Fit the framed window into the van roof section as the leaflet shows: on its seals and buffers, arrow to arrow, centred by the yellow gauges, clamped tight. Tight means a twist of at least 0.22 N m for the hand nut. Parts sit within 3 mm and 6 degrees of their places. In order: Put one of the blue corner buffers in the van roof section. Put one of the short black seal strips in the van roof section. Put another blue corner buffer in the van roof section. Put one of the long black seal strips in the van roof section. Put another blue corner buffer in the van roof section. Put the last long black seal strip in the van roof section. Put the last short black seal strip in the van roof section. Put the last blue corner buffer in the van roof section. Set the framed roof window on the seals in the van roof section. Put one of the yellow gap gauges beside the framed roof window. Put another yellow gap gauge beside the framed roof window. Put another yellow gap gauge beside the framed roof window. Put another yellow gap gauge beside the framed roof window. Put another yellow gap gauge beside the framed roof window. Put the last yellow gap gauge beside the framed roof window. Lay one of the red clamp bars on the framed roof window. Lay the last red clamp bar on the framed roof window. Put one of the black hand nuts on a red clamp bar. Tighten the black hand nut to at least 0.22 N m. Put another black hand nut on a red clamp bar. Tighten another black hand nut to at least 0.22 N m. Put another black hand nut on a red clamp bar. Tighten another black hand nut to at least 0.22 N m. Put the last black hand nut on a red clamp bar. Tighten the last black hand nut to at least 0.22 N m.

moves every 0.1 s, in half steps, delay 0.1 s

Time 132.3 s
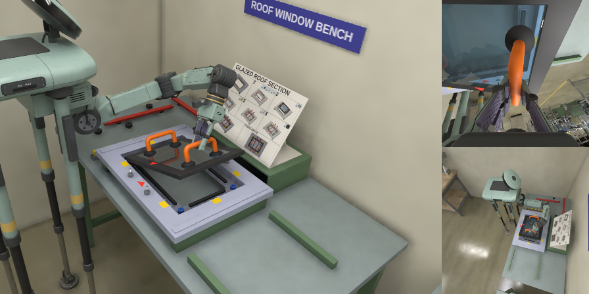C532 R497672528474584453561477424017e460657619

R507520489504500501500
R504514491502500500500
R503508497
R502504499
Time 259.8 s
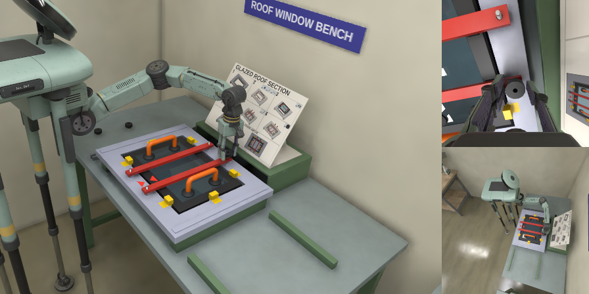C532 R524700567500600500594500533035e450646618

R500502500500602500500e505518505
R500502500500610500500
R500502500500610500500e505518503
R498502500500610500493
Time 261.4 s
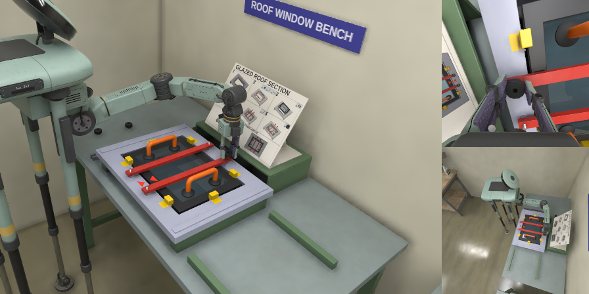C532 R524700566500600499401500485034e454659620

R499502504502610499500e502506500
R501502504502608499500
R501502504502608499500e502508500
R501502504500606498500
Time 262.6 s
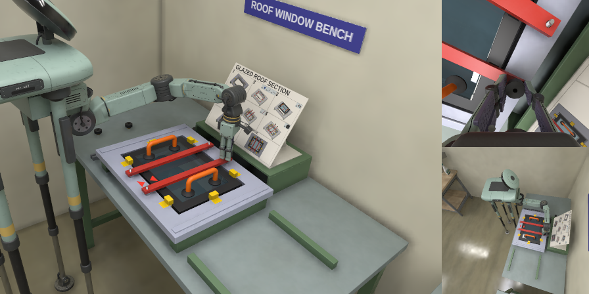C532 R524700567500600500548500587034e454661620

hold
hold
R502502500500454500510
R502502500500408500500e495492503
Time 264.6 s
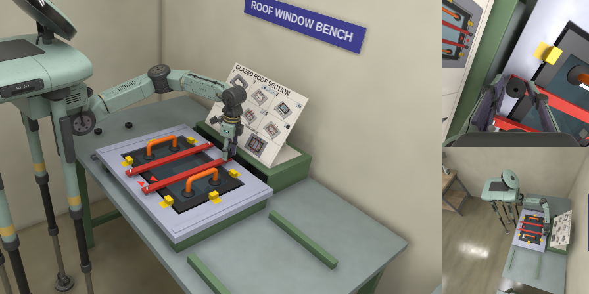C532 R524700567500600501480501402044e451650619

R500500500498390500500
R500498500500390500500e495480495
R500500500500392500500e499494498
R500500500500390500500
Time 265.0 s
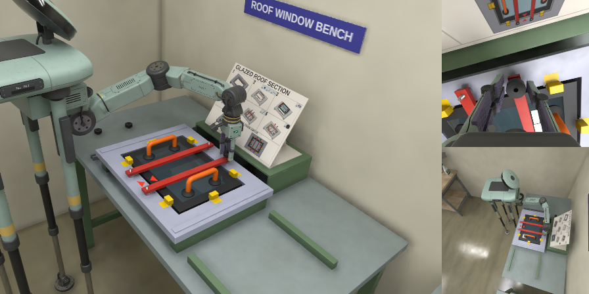C532 R524701567500600500567500425044e450647619

R500502500500390500500
R500500500500390500500
R500500500500392500500e501508502
R500500500500390500500
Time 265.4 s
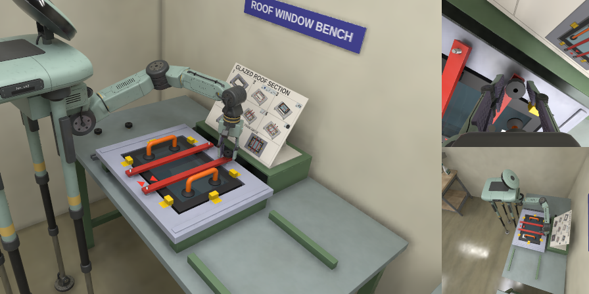C532 R524700567500600500599500489044e451647619

R500500500500390500500
R500498500500404498485e495482497
R500500500500480498500
R500500500500566500500
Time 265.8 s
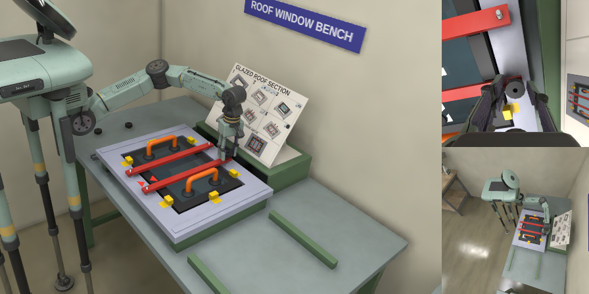C532 R524700567500600501594499534037e450645618

R500502500500604502500e505518503
R500502500500610500500
R500502500500610500500e505518505
R500502500500610502493
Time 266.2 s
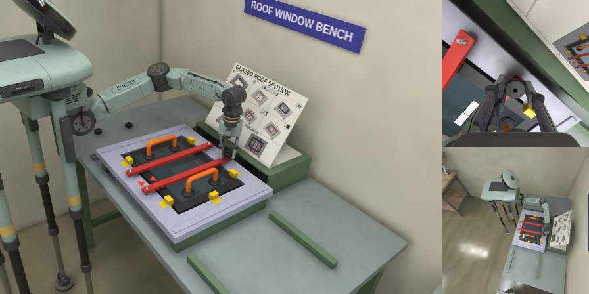C532 R524700567500600500593500463034e451649619

R500502500500610500500e503516503
R500502502500610500500
R498502501502608500500e503514503
R498502501502612500500
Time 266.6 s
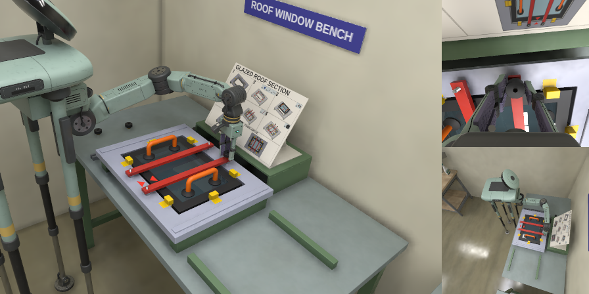C532 R524701567501600500525500403034e452653620

R498502501502610500500e504512501
R498502501501608502500
R500502502501610502500e505510497
R500502502502610500500
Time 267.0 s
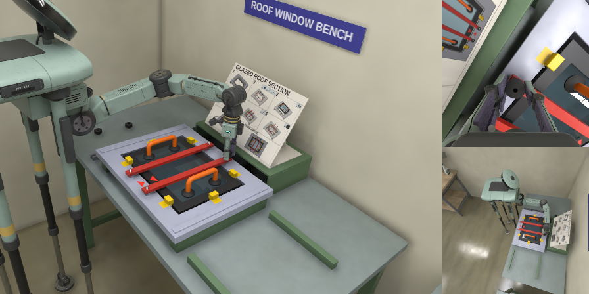C532 R524701566500600499455500411034e453656620

R500502502502608500500
R499502504502610500500e502510500
R499502504502610500500
R499502504502608499500e502506500
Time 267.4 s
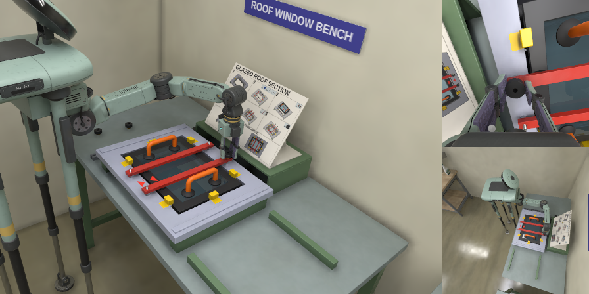C532 R524701566500600500404500473034e454659620

R499502504502608499500
R499502504502608500500e500506502
R499502504500610500500
R501502502500608500500e502504499
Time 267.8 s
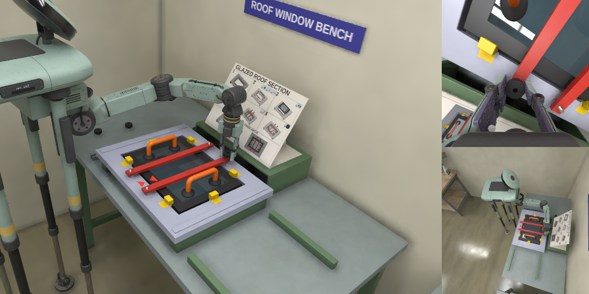C532 R524701566500600500415500553034e454661620

R501502502500610498500
R501502502500608498500e498488501
R501502502500610500500e496482501
R501502502500608500500
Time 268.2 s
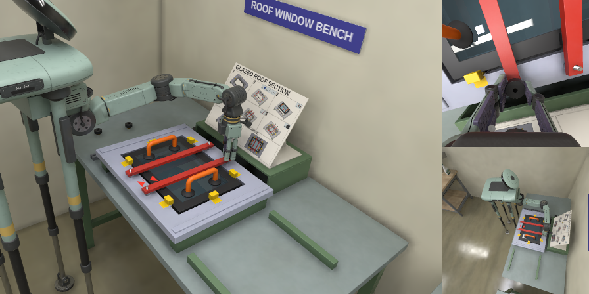C532 R524701566500600500481500598034e454659620

R501502502500610498500e499506504
R501502502500602498500
R501502502500564500500
R501502502500522500500
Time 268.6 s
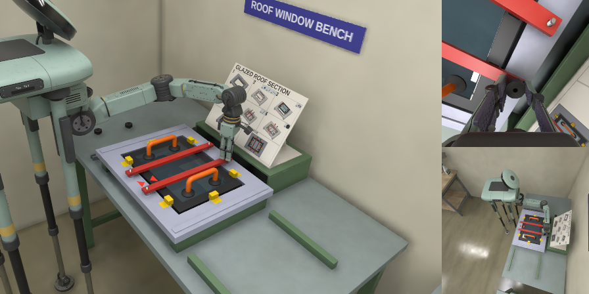C532 R524701567500600500550500587034e454661620

hold
hold
R502502500500454500510e498492500
R502502500500406500500
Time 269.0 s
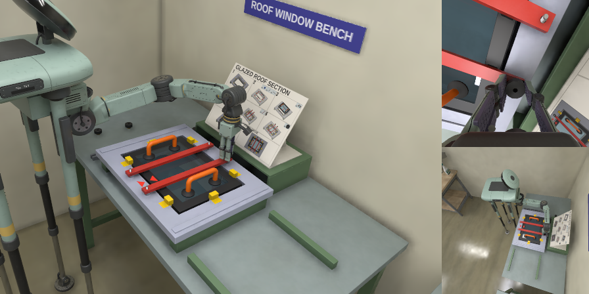C532 R524701567500600500529500596038e454660620

R500500502500388500500e498486500
R498500500500388500500
R500498500500390500500
R500500500500392500500e498488500
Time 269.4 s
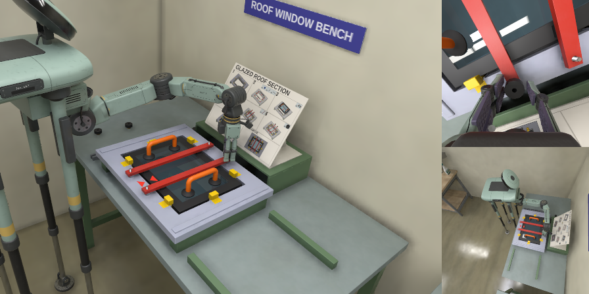C532 R524701567500600500458500591044e454659620

R500500500500390500500
R500498500500388500500e496486499
R500500500500390500500
R500500500500388500500e496486499
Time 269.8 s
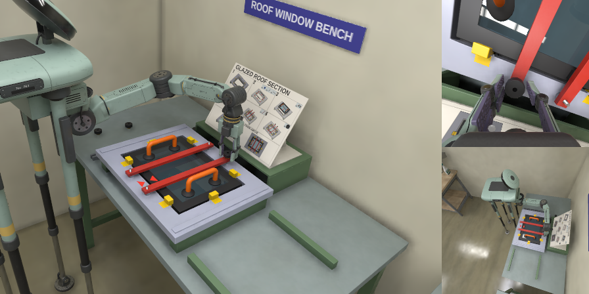C532 R524701567500600500402500518044e453656620

R500500498500392500500
R500500500500392498500e496484499
R500500500500390500500
R500500500498390500500e494484501
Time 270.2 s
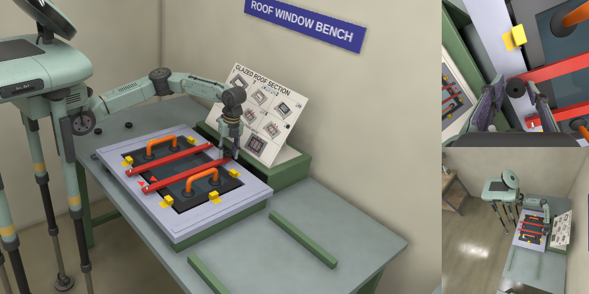C532 R524701567500600500420500440044e452653620

R500500498498392500500
R498500500500390500500e494482499
R500500500500392500500
R500500500500390500500e495480497
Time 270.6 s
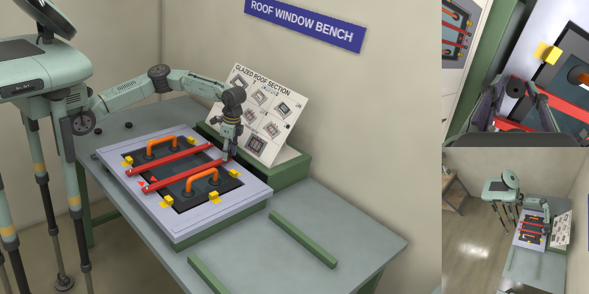C532 R524701567500600500490500401044e451650619

R500500500500390500500
R500498500500390500500e493480496
R500500500498390500500e498500501
R500500500500392500500
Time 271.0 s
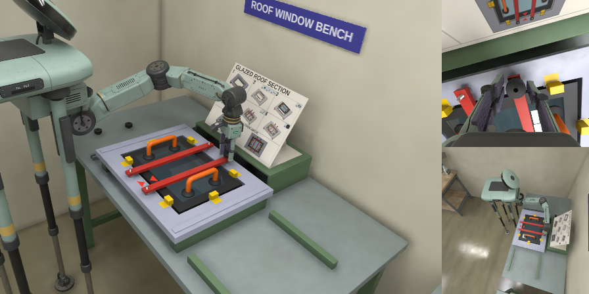C532 R524701567500600500559500419044e450647619

R500502502500390500500
R500498500500390498500e501502502
R500498500500390500500
R500502500498392500500
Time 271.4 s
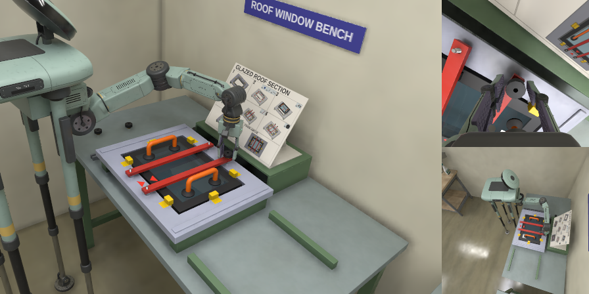C532 R524701567500600500600500498044e451647619

R500502500500390500500e495484495
R500500500500404500485
R500498500500482500500
R500500500500564500500e503510503
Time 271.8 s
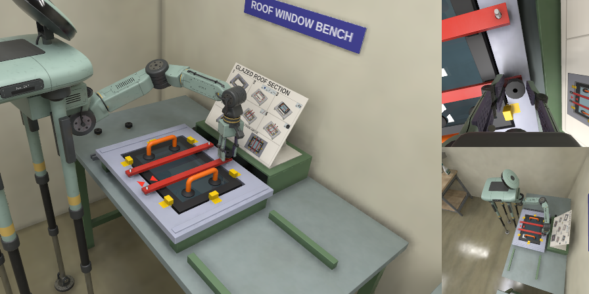C532 R524701567500600500591500541037e450645618

R500500500500604500500
R500500500500610500500e505518505
R500500500500610500500
R498500500500610500493e505518503
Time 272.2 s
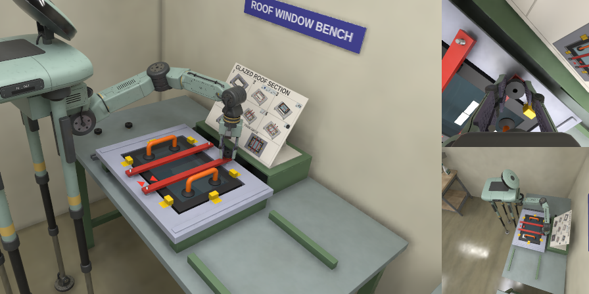C532 R524701567500600500589500454034e451649619

R498500500500610500504
R498500500500610500500e503516505
R498500500500612500500
R498500501502610500500e504512501
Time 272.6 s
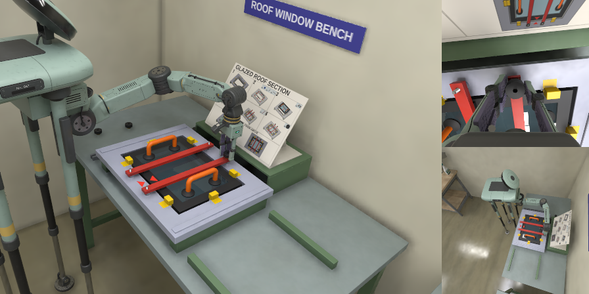C532 R524701567500600500536500407034e452653620

R498500501502610500500
R498500501502610500500e501512502
R498500501502610500500
R497502503502610500500e501512502
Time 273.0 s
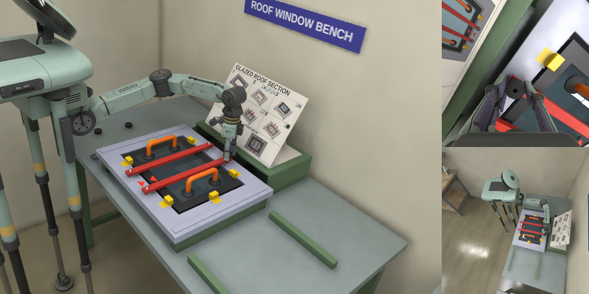C532 R524701566500600499445500416034e453656620

R497500503502608500500
R499502504502608500500e502508500
R499502504502610500500
R499502504502608499500e502506500
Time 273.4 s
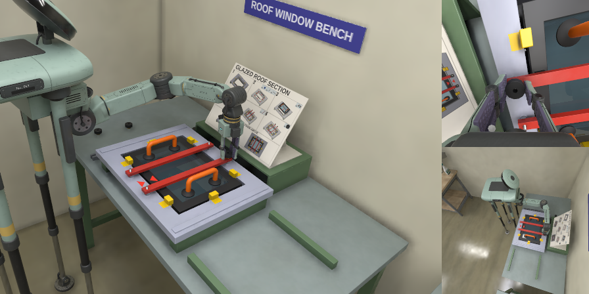C532 R524701566500600499404500473034e454659620

R499502504502610499500
R501502504502608499500
R501502504500612498500e501508502
R501502504500610500500
